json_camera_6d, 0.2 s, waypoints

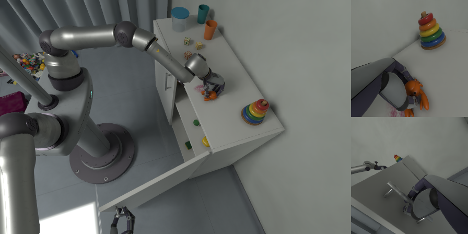R -234 416 760, -16 -78 60, 99 -9 14, 7, tips 17 40 137, 23 63 138, 5 63 138, -13 63 133. L 200 -124 919, -2 52 85, -95 26 -18, 38, tips 16 -20 137, 25 -75 138, 5 -74 138, -13 -68 134. Camera 1551, 8 -47 -88
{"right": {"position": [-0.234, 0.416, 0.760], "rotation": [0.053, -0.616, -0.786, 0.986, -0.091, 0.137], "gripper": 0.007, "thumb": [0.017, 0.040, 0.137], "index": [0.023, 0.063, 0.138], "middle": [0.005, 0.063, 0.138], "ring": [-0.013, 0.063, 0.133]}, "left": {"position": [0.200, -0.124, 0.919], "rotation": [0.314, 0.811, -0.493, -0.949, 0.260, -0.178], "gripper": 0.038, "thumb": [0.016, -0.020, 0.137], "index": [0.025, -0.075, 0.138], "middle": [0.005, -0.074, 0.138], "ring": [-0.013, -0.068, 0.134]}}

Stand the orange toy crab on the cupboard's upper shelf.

{"right": {"position": [-0.234, 0.416, 0.760], "rotation": [0.053, -0.616, -0.786, 0.986, -0.091, 0.137], "gripper": 0.006, "thumb": [0.017, 0.040, 0.137], "index": [0.023, 0.063, 0.138], "middle": [0.005, 0.063, 0.138], "ring": [-0.013, 0.064, 0.134]}, "left": {"position": [0.200, -0.126, 0.914], "rotation": [0.314, 0.812, -0.493, -0.949, 0.260, -0.176], "gripper": 0.023, "thumb": [0.017, -0.037, 0.134], "index": [0.024, -0.063, 0.135], "middle": [0.005, -0.069, 0.137], "ring": [-0.013, -0.068, 0.134]}}
